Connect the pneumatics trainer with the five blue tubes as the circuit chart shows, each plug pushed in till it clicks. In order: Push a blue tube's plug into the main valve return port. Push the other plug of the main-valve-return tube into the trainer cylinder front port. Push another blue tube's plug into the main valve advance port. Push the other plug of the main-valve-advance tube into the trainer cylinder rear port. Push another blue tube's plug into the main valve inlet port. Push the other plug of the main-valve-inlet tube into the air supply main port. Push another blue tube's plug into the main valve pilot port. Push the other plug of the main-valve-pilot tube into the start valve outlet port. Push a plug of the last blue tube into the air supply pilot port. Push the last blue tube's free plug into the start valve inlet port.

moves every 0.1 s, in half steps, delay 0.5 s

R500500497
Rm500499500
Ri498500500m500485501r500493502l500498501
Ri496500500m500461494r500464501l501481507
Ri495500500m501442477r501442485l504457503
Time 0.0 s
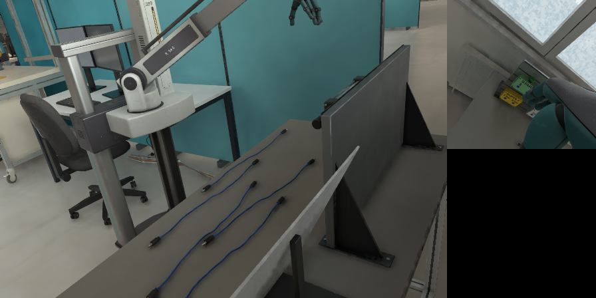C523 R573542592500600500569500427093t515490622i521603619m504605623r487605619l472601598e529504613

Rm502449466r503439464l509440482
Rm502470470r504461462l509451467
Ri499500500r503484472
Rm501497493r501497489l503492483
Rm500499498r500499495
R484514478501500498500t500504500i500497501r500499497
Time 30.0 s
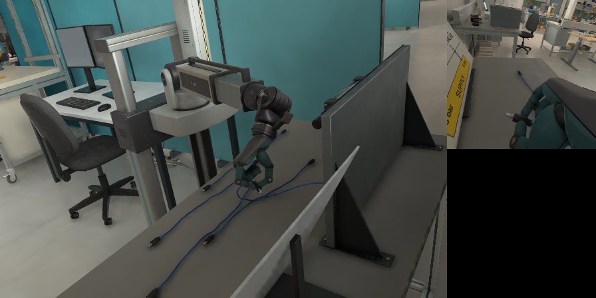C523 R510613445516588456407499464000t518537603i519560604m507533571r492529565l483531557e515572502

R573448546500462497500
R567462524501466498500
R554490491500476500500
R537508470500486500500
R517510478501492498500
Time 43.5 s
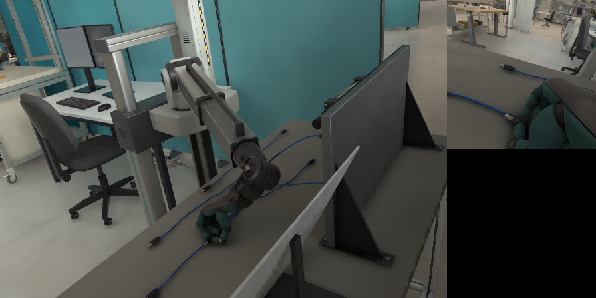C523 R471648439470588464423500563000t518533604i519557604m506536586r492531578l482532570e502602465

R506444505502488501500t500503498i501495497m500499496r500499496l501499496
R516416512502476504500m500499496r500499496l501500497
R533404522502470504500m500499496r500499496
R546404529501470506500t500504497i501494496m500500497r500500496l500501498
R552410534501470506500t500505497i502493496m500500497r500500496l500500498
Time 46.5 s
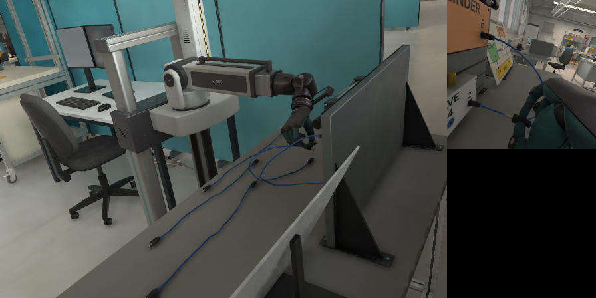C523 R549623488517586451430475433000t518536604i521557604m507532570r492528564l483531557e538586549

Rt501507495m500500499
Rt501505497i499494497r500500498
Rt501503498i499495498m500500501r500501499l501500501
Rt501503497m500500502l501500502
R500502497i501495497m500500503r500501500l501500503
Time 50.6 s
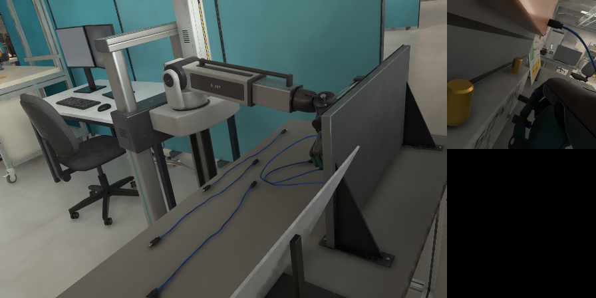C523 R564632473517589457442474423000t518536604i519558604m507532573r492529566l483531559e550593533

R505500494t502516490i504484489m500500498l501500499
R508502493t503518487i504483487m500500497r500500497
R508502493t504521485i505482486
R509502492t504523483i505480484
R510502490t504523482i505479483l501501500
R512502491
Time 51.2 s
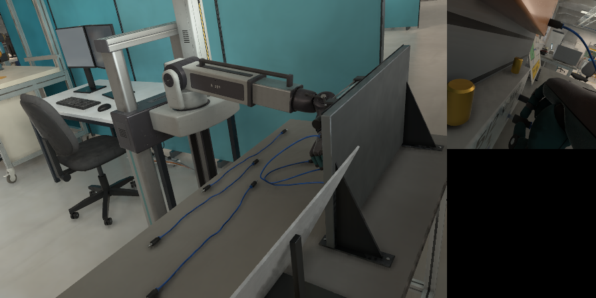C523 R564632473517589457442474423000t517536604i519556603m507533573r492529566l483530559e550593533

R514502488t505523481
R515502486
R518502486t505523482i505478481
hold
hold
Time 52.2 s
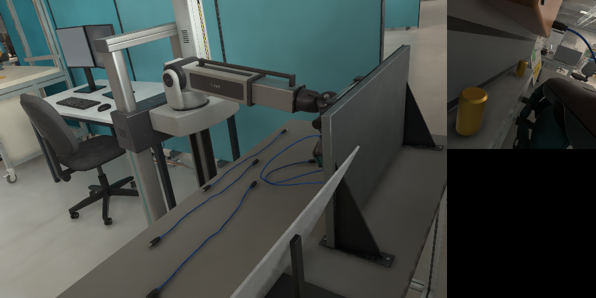C523 R566632471517589457442474423000t513537604i519557604m507533570r492529564l483531557e553593531

R496502502
hold
Rt505519485i504481484m500500499l500500499
Rt504515488i503484487r499499498
Rt503511492i502488492m500499499
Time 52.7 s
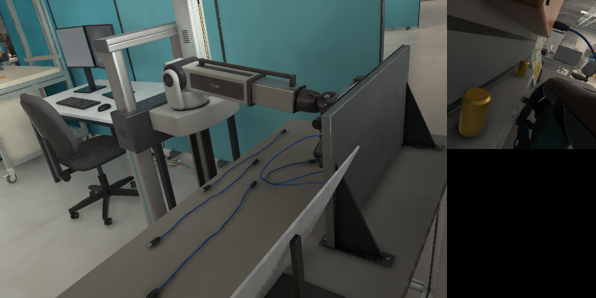C523 R566632471518589457442474423000t513537604i520557604m507533570r492529564l483531557e552593532

Rt503510492l501500500
R501500498
R502500497l501500501
R504500495
R505500494t503512491i502486490m500501500
R509500492t503515489i503484488r500501500
R510502490t504517487i503482486
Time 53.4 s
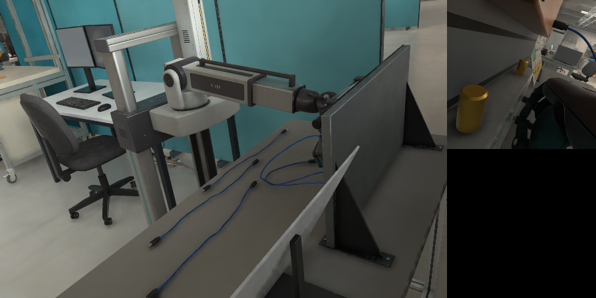C523 R566632471517589458442474423000t515537605i520557604m507532569r492528563l482531556e552593532

R513502490t505519485i504480483
R514502488t506521483i505479481
R514502488t507522482i505478480
R514502488
Rt508522482
hold
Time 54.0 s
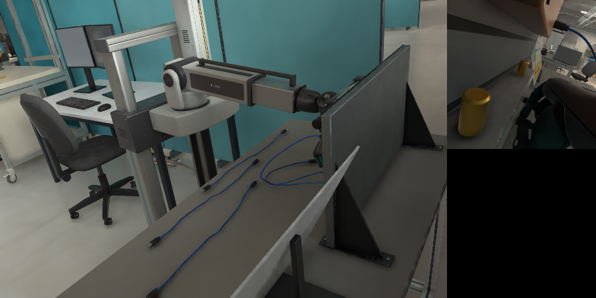C523 R566632471517589457442474423000t513537604i520557604m507533570r492529563l482531556e553593531

hold
R502502497
R497502500
R497502500
R498500499
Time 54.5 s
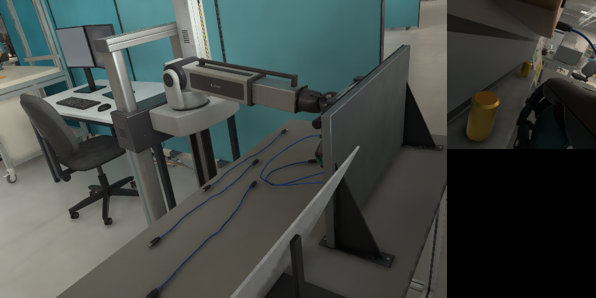C523 R567632470517589457442474423000t513538604i519557604m507533570r492529563l482531556e554593530

Rt505519485i504481484r500500499
Rt504514489i503484488m500499499r500499498l501500499
Rt504510492i502488492
Rr500500499l501500500
hold
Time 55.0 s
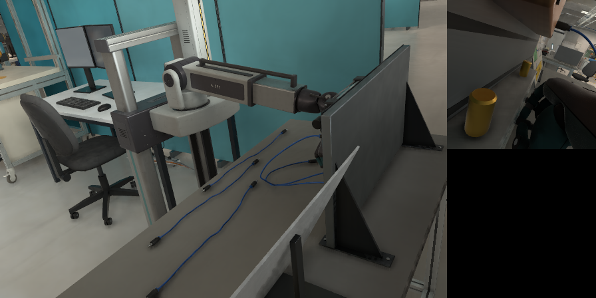C523 R567632471517589458442474423000t514537605i519557604m507533570r492529563l482531556e553593531

R498500499
Rm500501501r499500500l501500501
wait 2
R501500498t501505496i500494496
Rt500501500i500501500m500499499r501500500l500500499
Rt500499500l500500499
R500500497l501500500
Rt500498500i500501500l500500501
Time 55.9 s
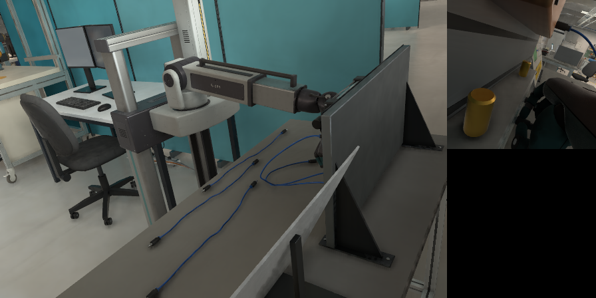C523 R567632471517589457442474423000t515537605i520557604m507533570r492529563l483531556e553593531

Rr499500500
Rt500494500i499506501m500500501
Rt502492501i499509502m500502509r499499505l500501505
Rt502494500i499507501m500503513r499501509l500501510
R501502498t502498499i499503500m499503513l500500507
Rt501501499m499503509l500501508
R501500498m499502506r500501503l500501504
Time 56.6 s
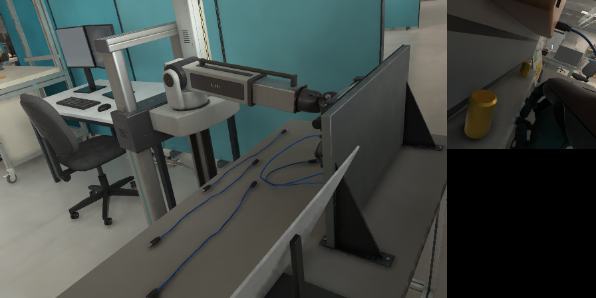C523 R567632470517589458442474423000t515534605i520560604m507532569r492529563l482531556e553593531

Rr500501503l500502504
Rm500501502r500501503l500501502
R498502499498500499500r500501503l500501502
R494504501496500495500
R490506503494502491500l501500503
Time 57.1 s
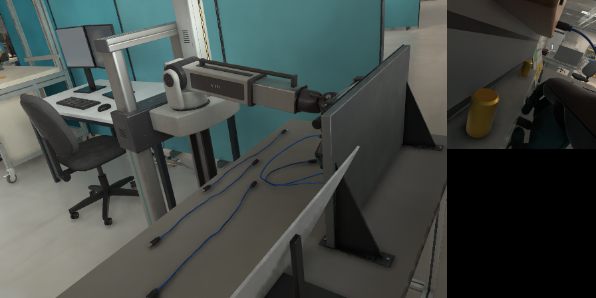C523 R567632470517589458442474423007t517529604i518567605m506536585r492530574l482532567e553593531

R489506502493502490500
R492504501495500494500l500500501
R496502499498500496500l500500501
hold
R501502498500500500500
hold
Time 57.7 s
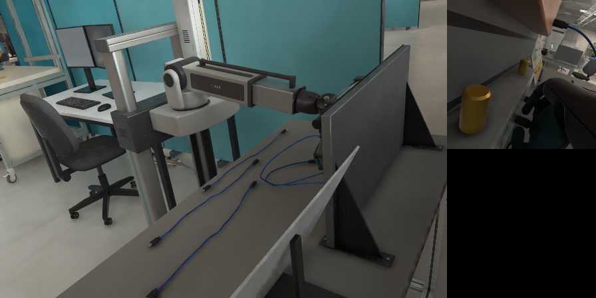C523 R566633471521587455440474424007t517529604i518567605m506536587r492531578l482533570e550595533

Rt500503500i500497500
Rt500505500i500495499
Ri500495499
Ri500495499
Ri501495499
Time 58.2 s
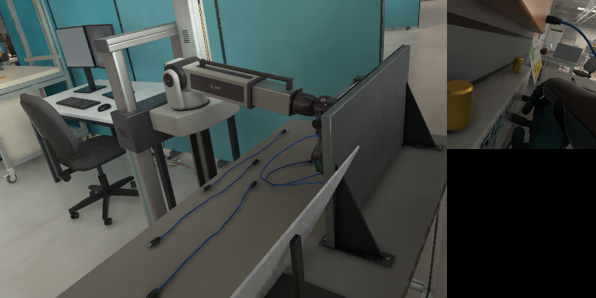C523 R566633471523585453440474424007t517529604i518567605m506536587r492531578l482532571e550596533

Rt500501500i501495499
Ri500499500
Rt501507495i502492495m500499498r500499498l501500499
Rt502516489i503484488m500498496r500499496l501499496
Rt503522484i505479482m500498496l502499496
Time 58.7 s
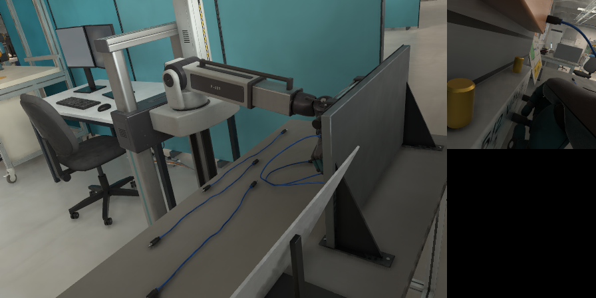C523 R566633471523585453440474424000t517534604i518561604m506536587r492531578l482532571e550596533

Rt503521486m500498496r500499496l502499496
Rt503523485i504479483m501498496r500499496l502500496
Rt503523484m501499496r500499496l501499496
Rm500499496r500499496l501499496
Rm500499496r500499496l500499496
Rm500499496r500499496
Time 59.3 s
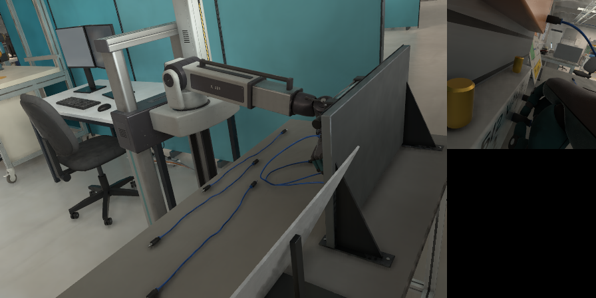C523 R566633471523585453440474424000t518536603i520557603m506534583r492530575l483531567e550596533

Rm500499496r500499496l500500498
R500500497m500499496r500499496l501501498
R501500496
R505500494t504523482m500500497r500500497l500501499
R506500492
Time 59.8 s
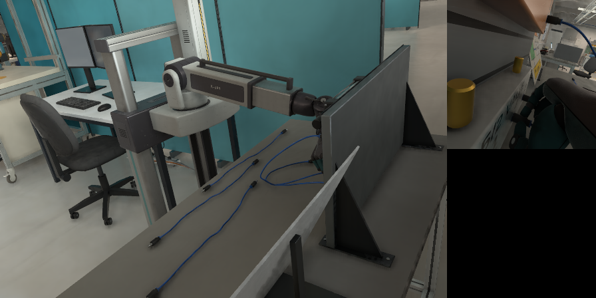C523 R566633471523585453440474424000t518537604i519557603m507532576r492528569l483530559e550596533

R509500492
R510502490
Ri505479484m500501499r499501498
R509502492
hold
hold
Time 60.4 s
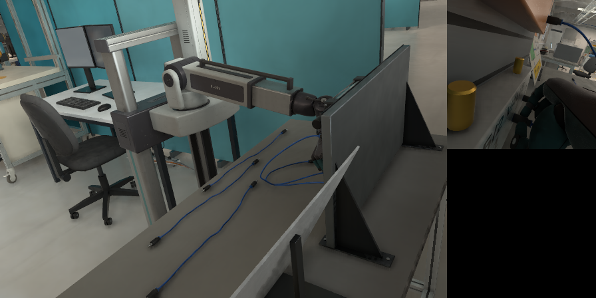C523 R566633471523585453440474424000t516537604i519557603m507532571r492528565l483531557e550596533

R502502497
R497502500
R497502500
hold
hold
Rt502513492i502489493r500500499
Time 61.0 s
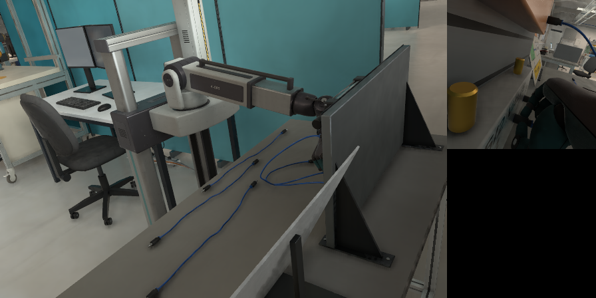C523 R566633471523585453440474424000t516537604i519557603m507533570r492529565l483531557e550596533

R501498498t499500500i500500499r500500501
Rt500499500i499500500r499500500
Ri498500500r500500499
Rt501499499r500500499
Rt501499499i500500499
Rt500495500i499504500m500500501r500500501
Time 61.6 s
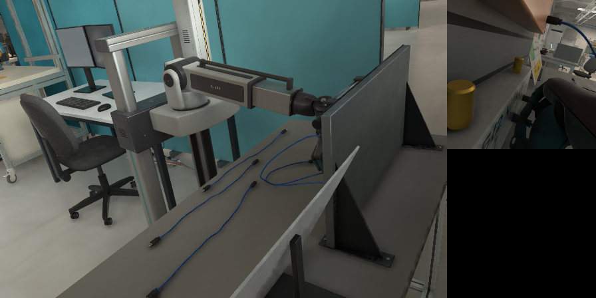C523 R566633471523585453440474424000t517537604i521558603m507533570r492529565l483531557e550596533

Rt500491499i499509501m500502505r500500504l499501504
R496488505t500490500i498510501m500501510r500502509l500500508
R494470515t500496500i499505501m500500510l500501510
R482460534m499502509r499502506l500500506
R464458555l499501504
R465470551m499503505r500501503
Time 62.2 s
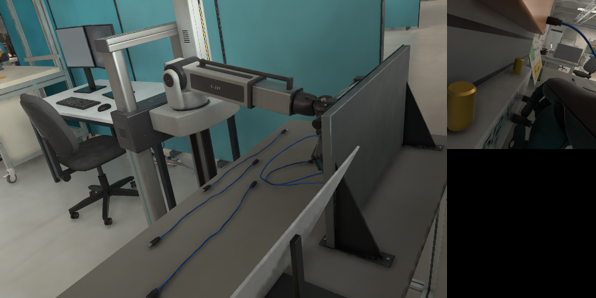C523 R566633471523585453440474424003t517531605i518564604m507533571r492528567l483531558e550595533

R482486524l500501502
R498498503l501500503
Rm500500502r500500501
Rl500500502
B498502500
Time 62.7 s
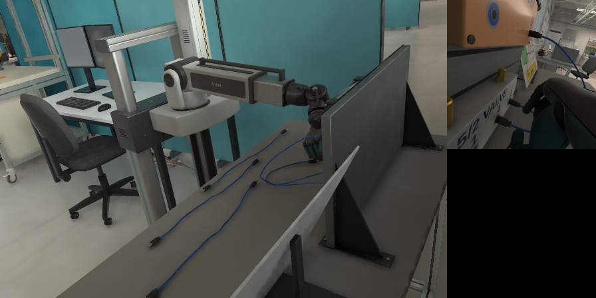C523 R560624481523585453440474424011t517526605i517569605m506536584r491531576l482532567e543588543

B492507500
B485515500
B478522500
B472528500
B466533500
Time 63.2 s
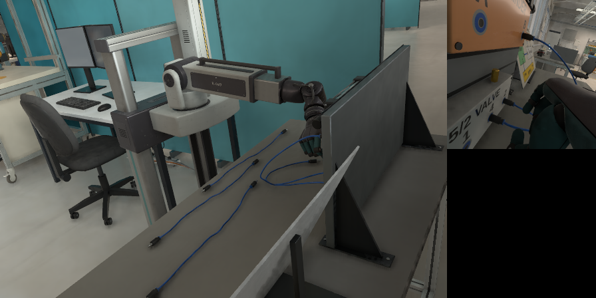C523 R560624482523585453440474424011t517527605i517569605m506536587r492531578l482532570e543587544

B463536501
B460538501
B460538500
B461538500
B464535501
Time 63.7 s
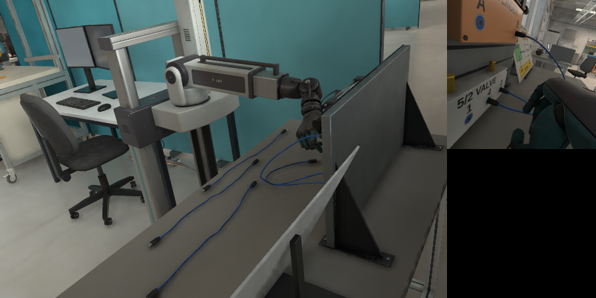C523 R560624499523585453440474424011t517527604i517569605m506536587r492531578l482532570e543587561

B469530501
B475524500
B482517500
B489510500
hold
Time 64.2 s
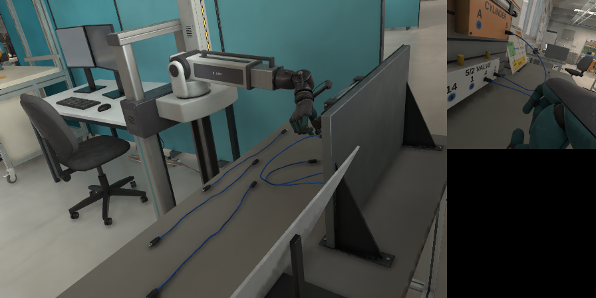C523 R561623528523585453440474424011t517527604i517569605m506536587r492531578l482532570e544587589

hold
hold
hold
R490508487505486496500
R480518473509472494500
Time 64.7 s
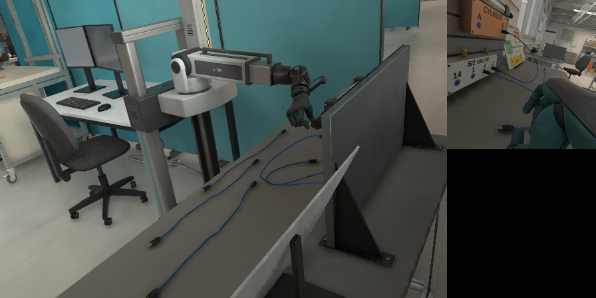C523 R560624539523585453440474424011t517527604i517569605m506536587r492531578l482532570e544588600

R474520468513466492500
R476518469513464492500
R476518469513464492500
R474518468514464495500
R474518468514464495500
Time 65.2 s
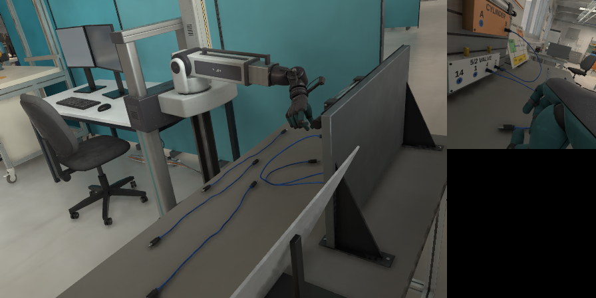C523 R559626537528586458447478418011t517527604i517569605m506536587r492531578l482532570e538588598

R474518468514466495500
R474518468512466497500
R477516468512466497500
R486508479508478499500
R494502491
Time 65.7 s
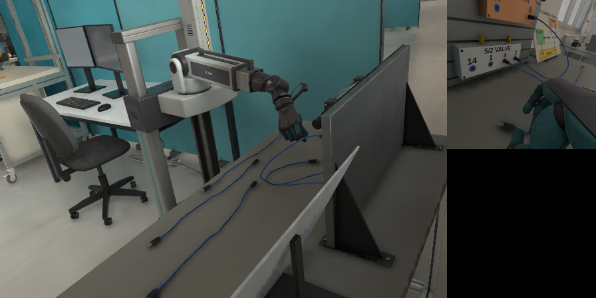C523 R553631530543588481476491403011t517527604i517569605m506536587r492531578l482532570e521588586

hold
hold
hold
R516522495500508500500
R532544491500516500500
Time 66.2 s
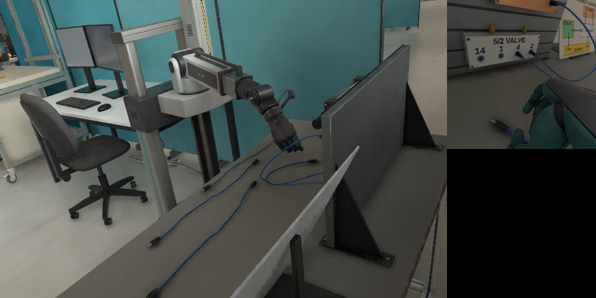C523 R549634525547589499497500400011t517527604i517569605m506536587r492531578l482532570e511589575

R540554490500518500500
R534552491500516500500
R525546494500510500500
R514536495
R506520499500502500500
hold
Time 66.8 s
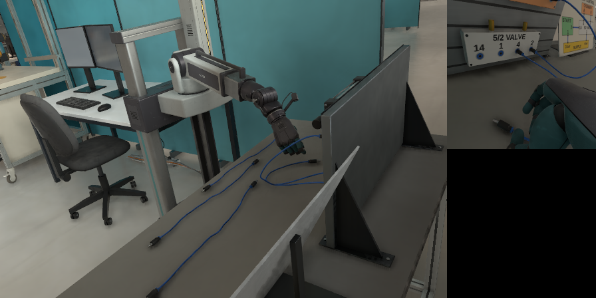C523 R553640524546588495490500400011t517527604i517569605m506536587r492531578l482532570e518595575

hold
hold
R501508498t500503500i500497501
Rt500505500i500496500
hold
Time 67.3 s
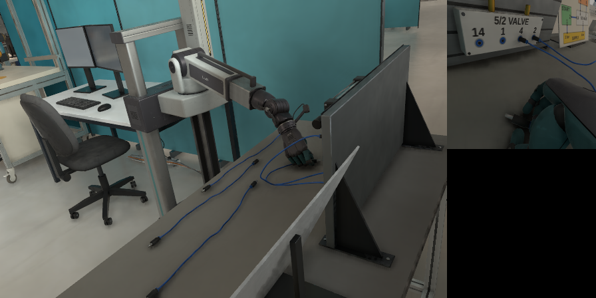C523 R557648523546588492484500401010t517527604i518569605m506536587r492531578l482532570e522601574

R502508501i500496500
Ri500496500
hold
Rt499502500i500496500
Rt499502501i500496500
Rt499503501
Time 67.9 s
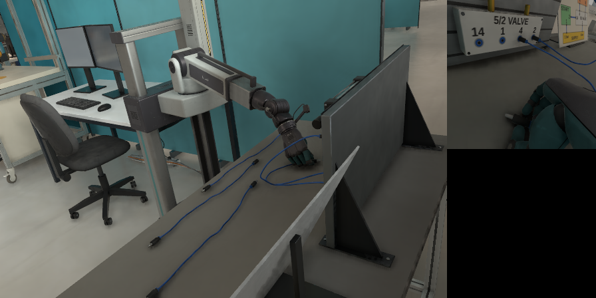C523 R557648523546588492483500401004t518531604i518565604m506536587r492531578l482532570e522601574

Rt499503501
Rt499501499i500498499m500500499r500500499
Rt499504498i501495497m500499496r500499496l501500497
Rt500506497i502493496m500498496l502499496
R500502497m500498496r500499496
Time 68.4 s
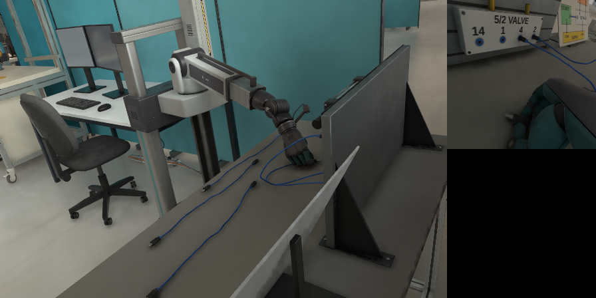C523 R557648523546588492483500401000t519534603i519559604m506536587r492531578l482532570e522601575

R500486497500502500500t499507498i501492497m501498496r500499496l502499496
R501464496500504500500m501498496r500499496l501499496
R504430488500512500500t500506497i501493497m500499496r500499496l501499496
R505406476500520500500t500504498i501496498m500499496r500499496l501499496
R506398462500524500500t501503498m500499496r500499496l501500497
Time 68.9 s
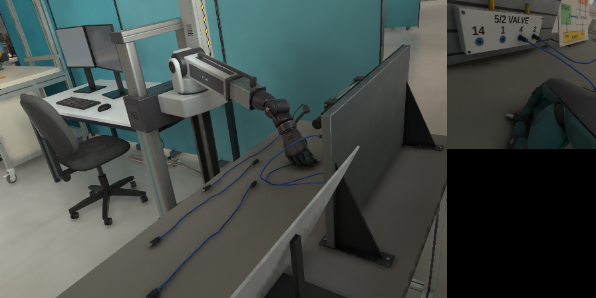C523 R557648523546588492483500401000t519536603i520558603m506534583r492530575l483531567e522601575

R508398449500526500500t500504497i500495497m500499496r500499496
R510402443500526500500t501505497i501494497m500499496r500499496l500501498
R510404443500526500500t500506496i501493496m500500497r500500496
R510402443500526500500m500500497l500501498
R510404443500526500500t500507495i501492495r500500497
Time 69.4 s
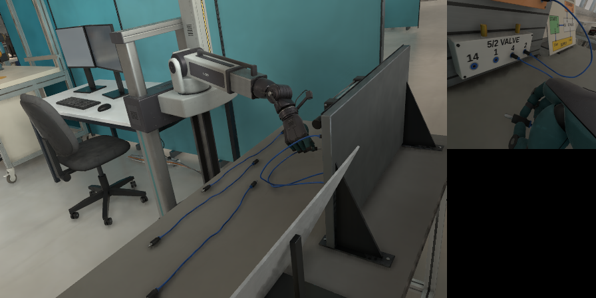C523 R558630518545588486471500404000t518536604i519558604m507532577r492529570l484530560e526586572

R513408440499526502500m500501498r500500497
R517422438499524502500m500501498
R522456437498516499500
R525492444498510499500
R516508465
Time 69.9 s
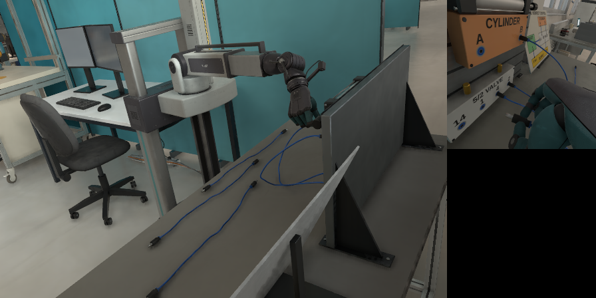C523 R560604503541588477449501414000t518536604i519558604m507532572r492528566l483531557e537563560

Rt500504497i501495497
Rt500502498i500497498
Rm500500502r499501499l501500502
R500500500i501496498m500500503r499501500l501500503
hold
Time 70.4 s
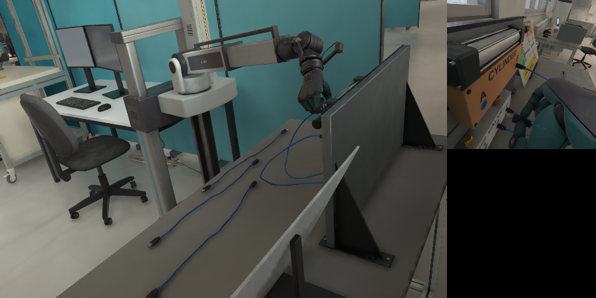C523 R565594489537588471438500422000t518536604i519558604m507533570r492528564l483531557e547555547

hold
R502500501
hold
hold
hold
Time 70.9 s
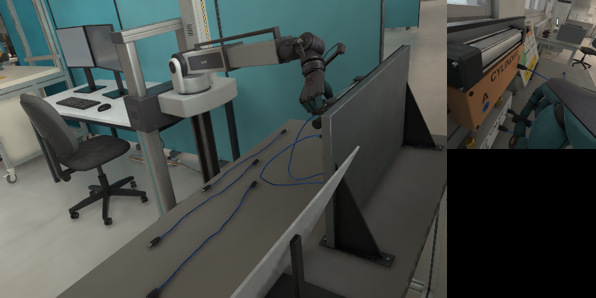C523 R565594489537588471438500422000t518536604i519559604m507533572r492529566l483531558e547555547

R514498488
R527498478
R530500473
R527500478
R519500484
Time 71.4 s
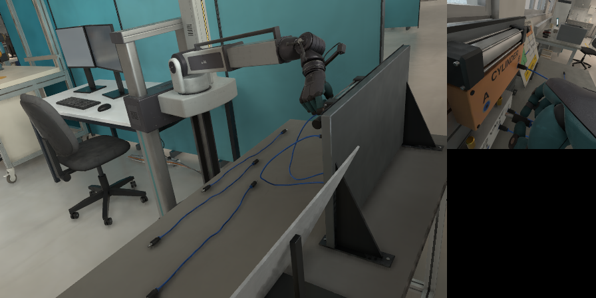C523 R565594489537588471438500422000t518536604i519559604m507533573r492529566l483531558e547555547

R513500490
hold
Rt501503498i500495497
Rt502504498i501494497m500500499r500500498l500500501
Rt501505497i501493497m500500498r500500497l501500500
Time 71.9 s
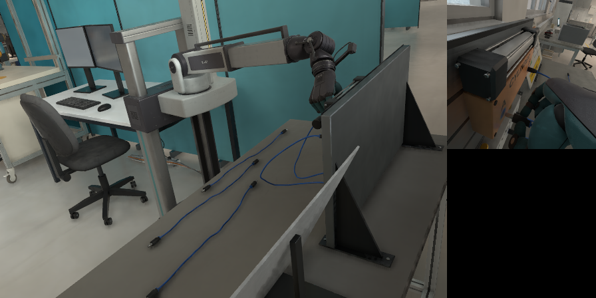C523 R572594484537588471438500422000t518536604i519559604m507533573r492529566l483531558e553555542

Rl500500499
Rt502506496i502492496
Rt502507496m500500499
R491500506l501500500
R473500520
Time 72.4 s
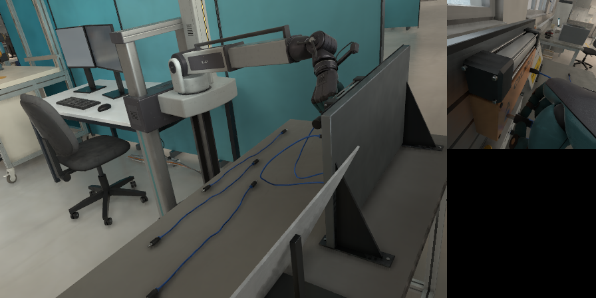C523 R572594483537588471438500422000t518537604i519559604m507533572r492529566l483531558e554555541

R469500522t501506496i500493496
R482500514t500503497i499496498
R496500502t500503498i500497499m500500501l501500502
Rm500500502r499500500l501500503
Rt500502498i501496498m500500503
